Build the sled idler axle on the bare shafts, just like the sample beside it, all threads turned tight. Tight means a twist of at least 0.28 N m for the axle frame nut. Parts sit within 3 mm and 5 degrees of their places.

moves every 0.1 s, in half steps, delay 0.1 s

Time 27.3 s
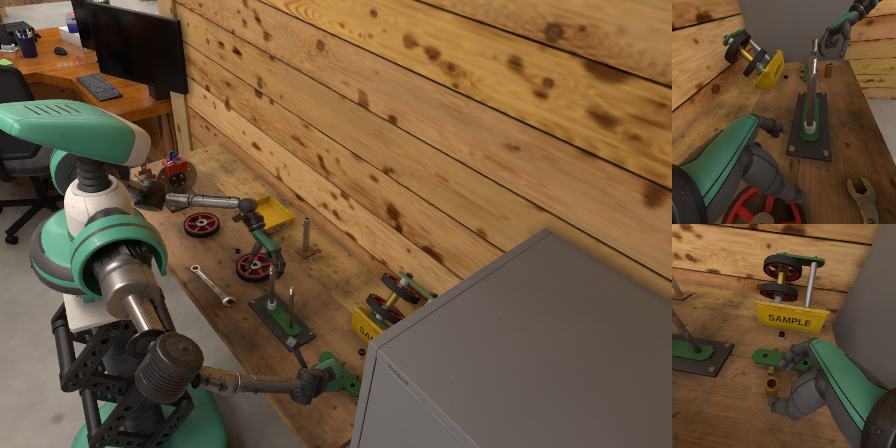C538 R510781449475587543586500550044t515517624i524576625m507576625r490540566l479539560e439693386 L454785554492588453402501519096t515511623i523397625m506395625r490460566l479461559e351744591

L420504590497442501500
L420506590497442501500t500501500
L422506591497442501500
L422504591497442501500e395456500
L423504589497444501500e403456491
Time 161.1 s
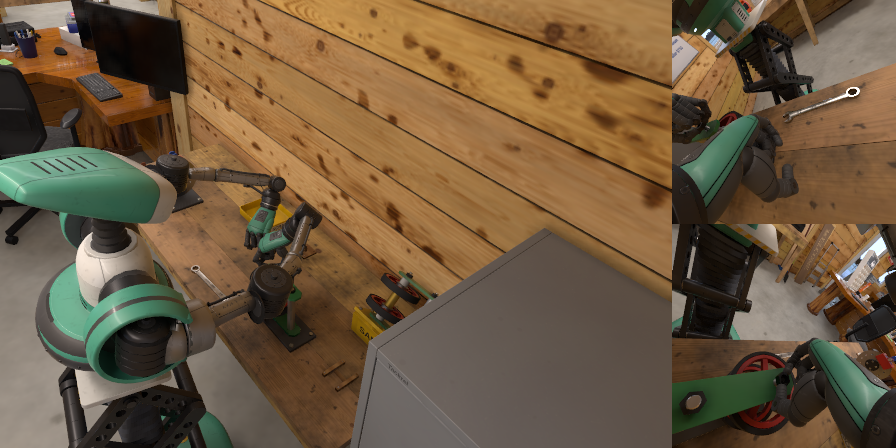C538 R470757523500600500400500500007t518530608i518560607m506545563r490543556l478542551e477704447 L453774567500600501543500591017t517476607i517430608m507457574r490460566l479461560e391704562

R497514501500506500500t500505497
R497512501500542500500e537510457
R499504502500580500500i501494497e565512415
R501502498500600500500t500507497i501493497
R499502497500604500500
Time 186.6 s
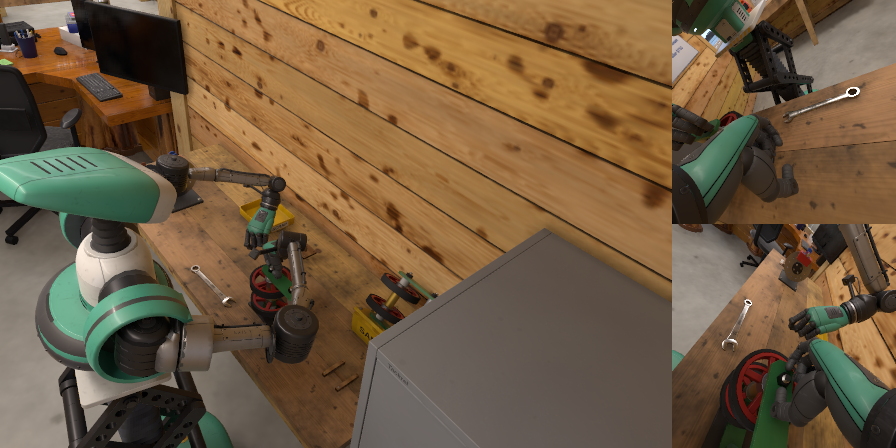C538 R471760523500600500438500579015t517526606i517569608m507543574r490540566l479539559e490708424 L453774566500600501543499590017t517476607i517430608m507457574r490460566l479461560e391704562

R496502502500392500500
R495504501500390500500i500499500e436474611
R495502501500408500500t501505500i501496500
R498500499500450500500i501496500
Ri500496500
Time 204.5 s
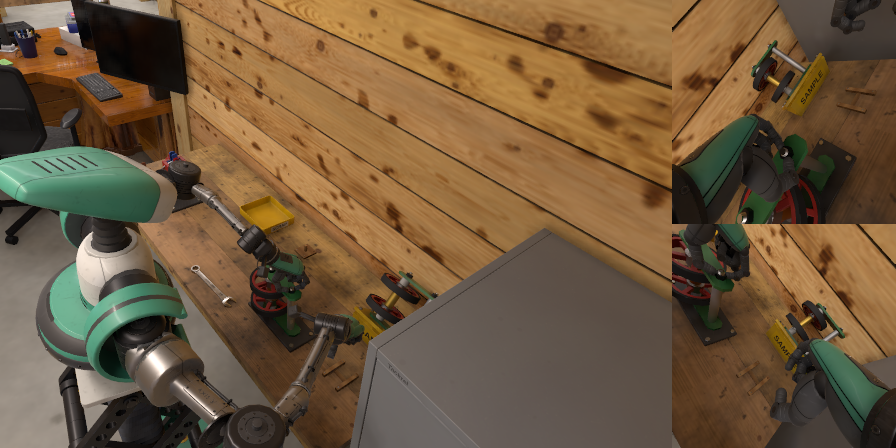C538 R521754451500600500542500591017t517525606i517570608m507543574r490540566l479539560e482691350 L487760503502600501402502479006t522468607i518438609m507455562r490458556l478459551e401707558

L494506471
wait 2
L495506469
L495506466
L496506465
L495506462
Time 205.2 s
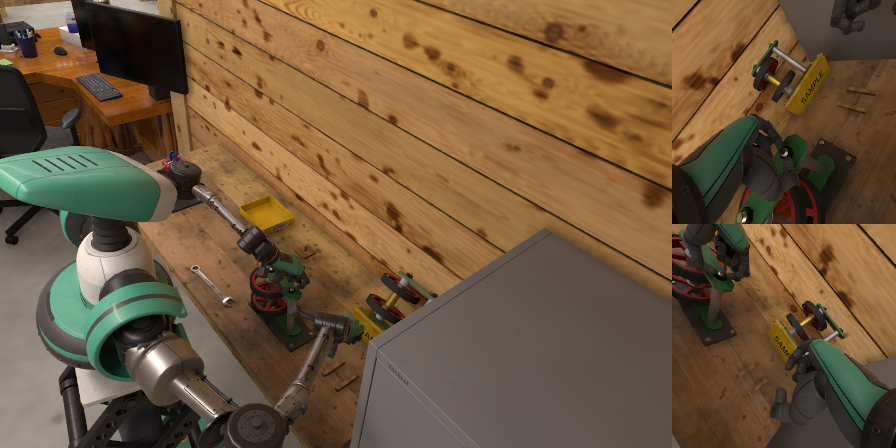C538 R521753451500600500542500591017t517525606i517570608m507543574r490540566l479539560e482691350 L487760503502600501402502479006t522468607i518438609m507455562r490458556l478459551e401707557

hold
hold
L495504462
L495502462
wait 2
L499502471
L501502479
L501502487
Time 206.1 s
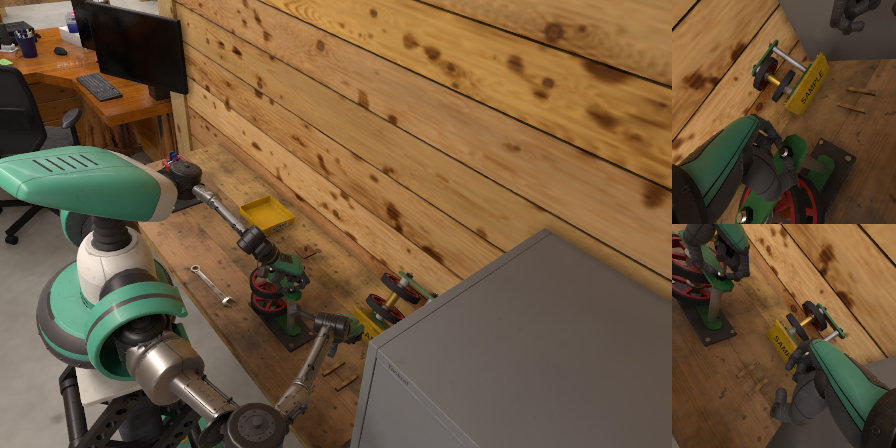C538 R521753451500600500542500591017t517525606i517570608m507543574r490540566l479539560e482691350 L487760502501600501402502479006t522468607i518438609m507455562r490458556l478459551e401707557

L503502495t499481489i505521487r500499500
Lt499493497i501508497
L503500495t499500500i500499500r500501500
Lt500501500i500498500r500501500
Lt500502500i500497500
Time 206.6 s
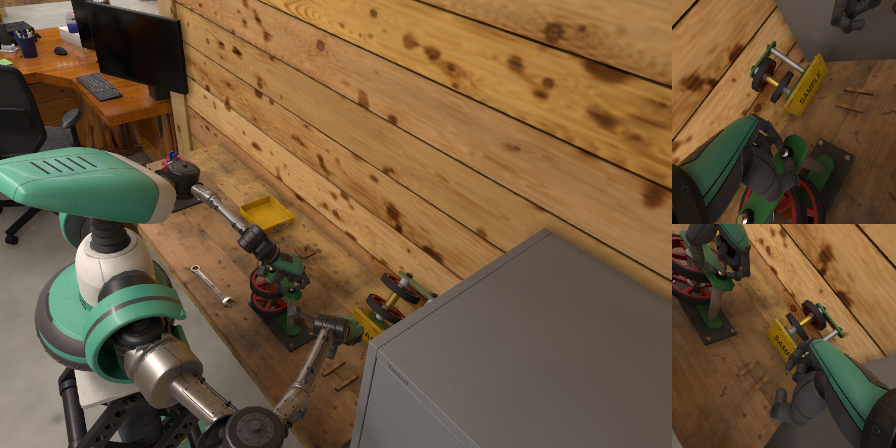C538 R521753450500600500542500591017t517525606i517570608m507543574r490540566l479539560e482691350 L487760502501600500402501481007t522469607i518437609m507455562r490458556l478459551e400707558

Lt500502500i500497500
Lt499505500i499494500m500500502r500500501l500501501
L500500500t497506500i499494499m500501506r500502503l500501503
Lt496503499m500502507r500501506l501502506
Lt497500499m500501507r500501504
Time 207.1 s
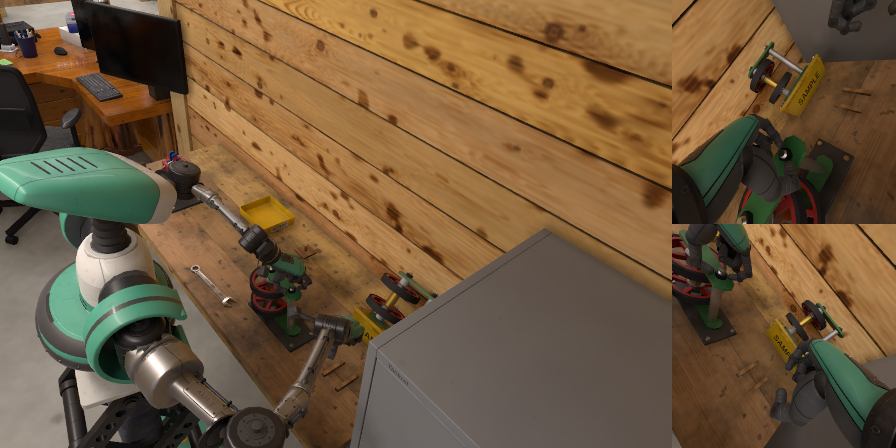C538 R521753450500600500542500591017t517525606i517570608m507543574r490540566l479539560e482691350 L487760502501600501402501482017t520475607i517431608m507456566r491460558l478460553e400707558

Li500501500m500500506r500500503
Lt499499500i500502500r500500502l500500502
L498500499500496500500l500500502
L498500499500474500500r499500502
L498500499500450500500r499500502l500500502
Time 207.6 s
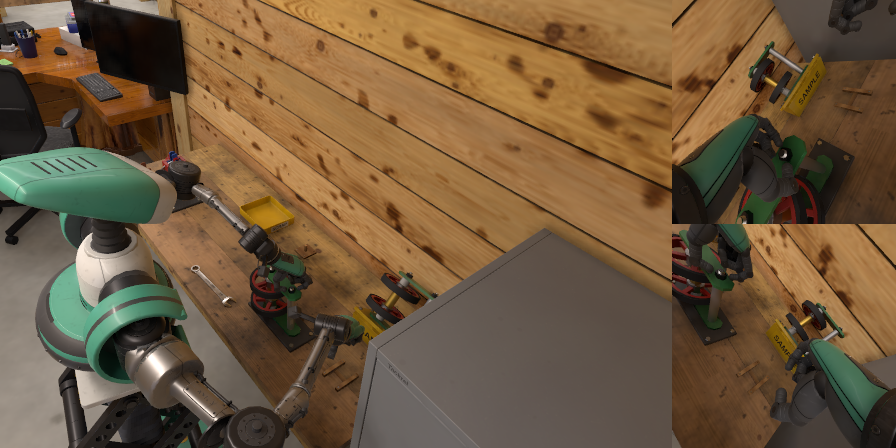C538 R521753450500600500542500591017t517525606i517570608m507543574r490540566l479539560e482691350 L487760502500600501402500479015t518474607i517432608m507457574r491460563l479461558e402708557

L500500500500438500500r500500502e545510471
L500500500503438499500t500498500i500503500m499500501r500500502
L500500500503460499500t500495500i501505500
hold
Li501505500
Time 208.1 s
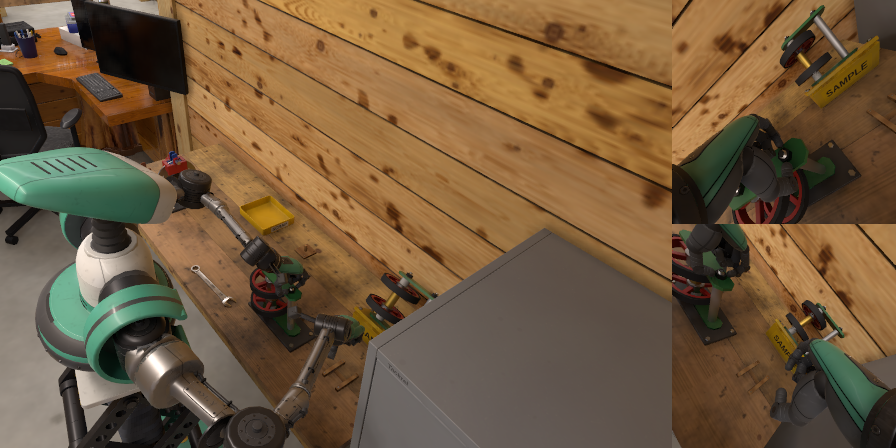C538 R521754450500600500542500591017t517525606i517570608m507543574r490540566l479539560e482691350 L487760502500600501421501438010t517471607i518435608m506457574r490460566l478461560e410710551

Lt500503499i500505500
Li500505500
Lt500501500i500501500
Lt501490497i502508495m500500498r500500499l501500499
Lt502480491i504516489m501500497r500500497l501500497
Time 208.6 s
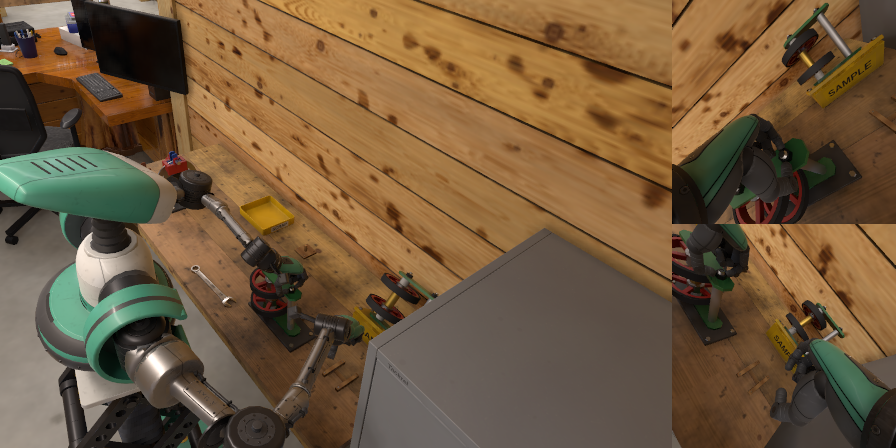C538 R521754450500600500542500591017t517525606i517570608m507543574r490540566l479539560e482691350 L487760502500600501421501438007t518471606i518440607m506457574r490460566l479461559e410710551

Lt503475486i505522484m501500497
L498498499500502500500m500500497r500500497l501500497
L498500499500512500500t503474485i505524483m500500497r500500497l501499497
L501500498500524500500i506524483m500500497
L501500498499530502500m500500497r500500497l500500498
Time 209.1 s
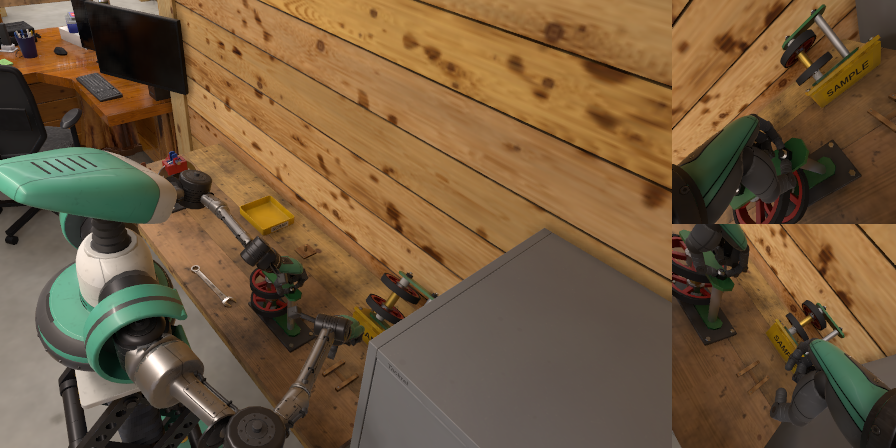C538 R521753450500600500542500591017t517525606i517570608m507543574r490540566l479539560e482691350 L487760502500600501418501443005t519469607i518439608m506457569r490460561l479460555e408710553

L502502497499532502500i506525482m500500497r500499497l500500498
L500502496500532500500
L501502494500532500500m500500497r500499498l500499498
L500502493500522500500
hold
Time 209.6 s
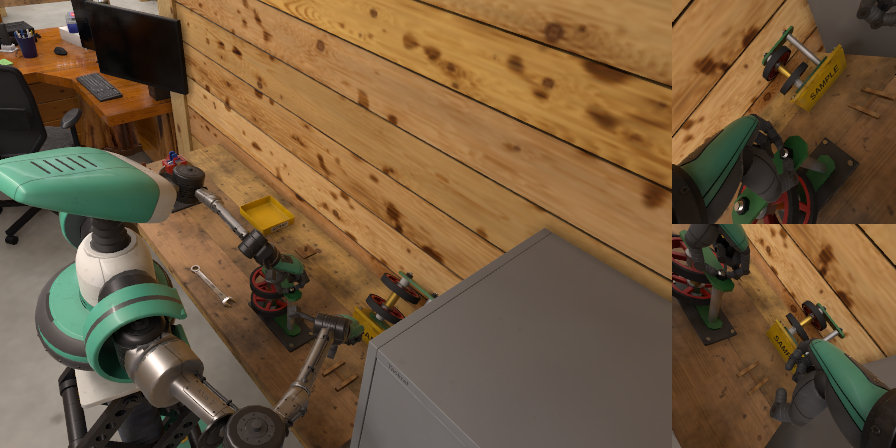C538 R521753450500600500542500591017t517525606i517570608m507543574r490540566l479539560e482691350 L487760502500600501406500467005t522469607i518439609m507457565r490459558l479460552e403708556

Lt498476483i506525480m500499499r500499499l500499499
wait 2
L501502494m500499499r499499499
L502502497t499481488i505521486
Lt499493497i502508497r500499500
Lt500501500i500499500m500501501r501501501
hold
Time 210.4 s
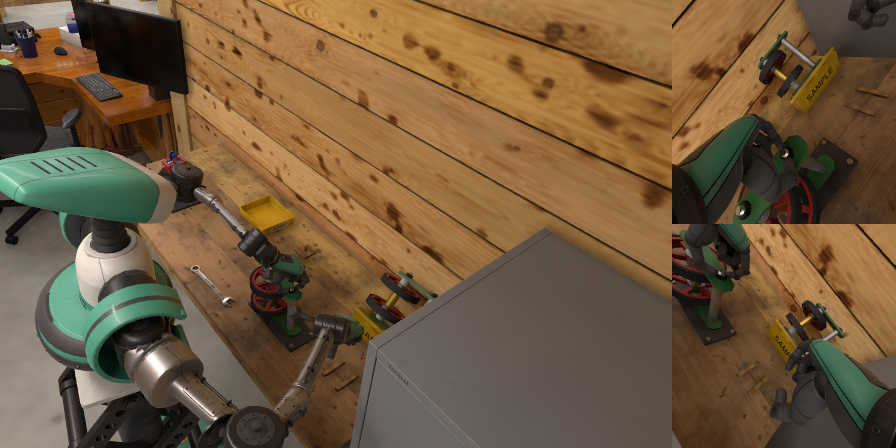C538 R521753450500600500542500591017t517525606i517570608m507543574r490540566l479539560e482691350 L487760502500600501405501469007t522469607i518439609m506455563r490458557l478458551e403708556

Lt500502500i500498500
L501500498t500503500i500497500
Lt499506500i499493500m500500502r500500501l500501501
Lt497505500i499492499m500501506r499501504
Lt496502499m500501507l500502505
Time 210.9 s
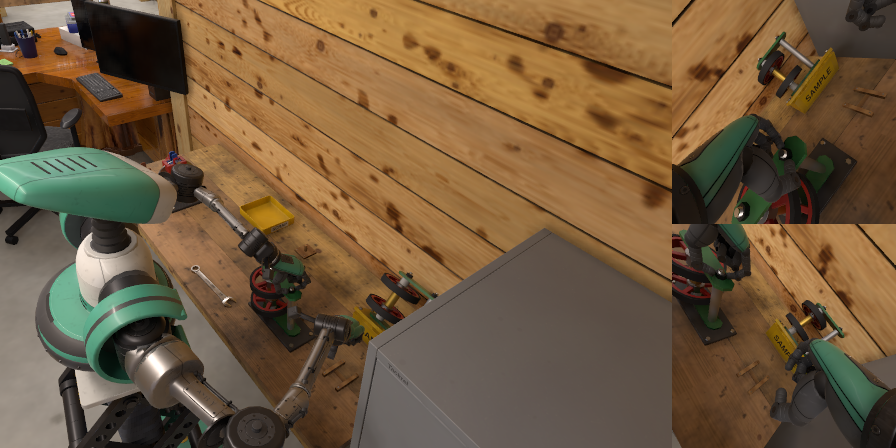C538 R521754450500600500542500591017t517525606i517570608m507543574r490540566l479539560e482691350 L487760502500600501405500469014t522474607i517434608m506456565r491459558l478459552e403708556

Lm500500506l500501504
Lt498499500i500501500m500500505r500499504
Li500502500l501500502
L500498500i500502500m500500502r500499503
L498488499500498500500r500500502l501500502
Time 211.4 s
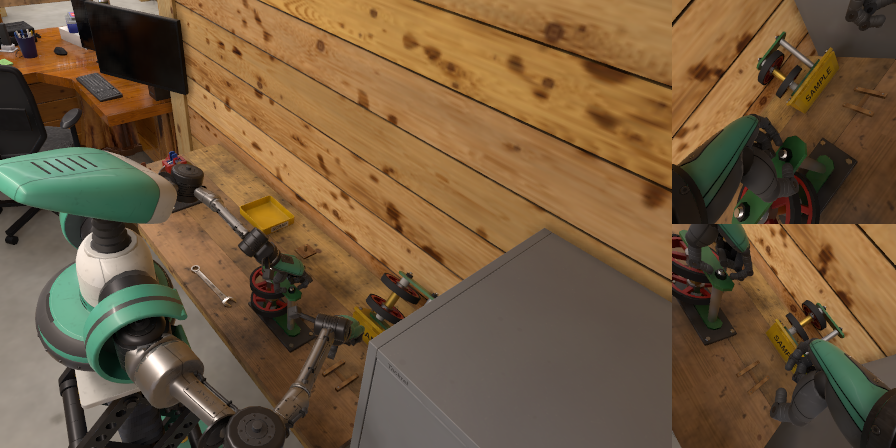C538 R521754450500600500542500591017t517525606i517570608m507543574r490540566l479539560e482691350 L487760502500600501405500469015t518475607i517431608m506457574r490459564l478461557e403708556

L497478501500494500500i500501500l500500502
L491474511500492500500t499500499r500501501e496482507
L478474524500490500500r500501501l500500502
L463480543500484500500
L450488559500478500500
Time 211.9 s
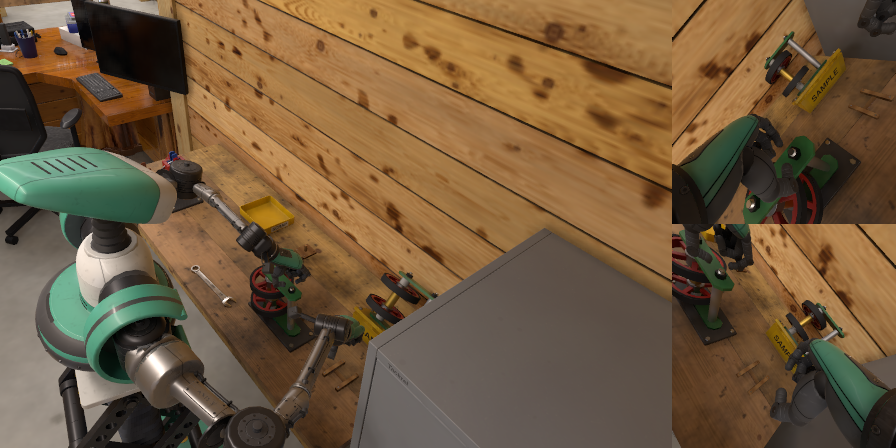C538 R521754450500600500542500591017t517525606i517570608m507543574r490540566l479539560e482691350 L483754507500600501408501461015t517474606i517432608m506457574r490460566l479461560e399705559

L445498565499478502500
L446506563499478502500
L457516549500486500500
L471522532500492500500
L486522515
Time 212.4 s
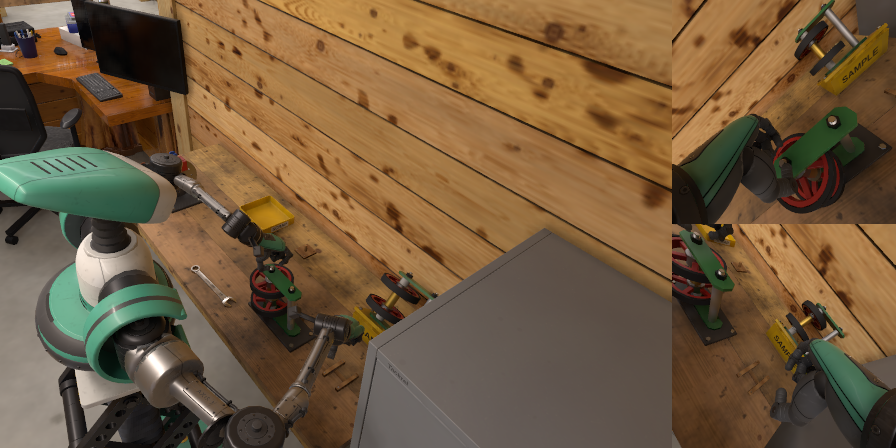C538 R521753450500600500542500591017t517525606i517570608m507543574r490540566l479539560e482691350 L471756521500600500415501447015t517475606i517432608m506457574r490460566l479461560e383705564

L496520507
L501516503
L500510500
L501506498
L500502500
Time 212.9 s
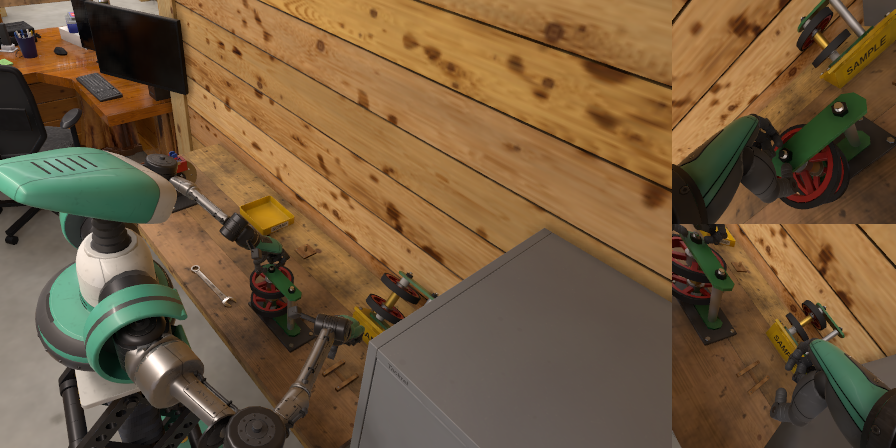C538 R521754450500600500542500591017t517525606i517570608m507543574r490540566l479539560e482691350 L470760522500600500415500447015t517475606i517432608m506457574r490460566l479461560e382706563

Le502492501
hold
hold
L501500498
L502500497t500498500i500502500
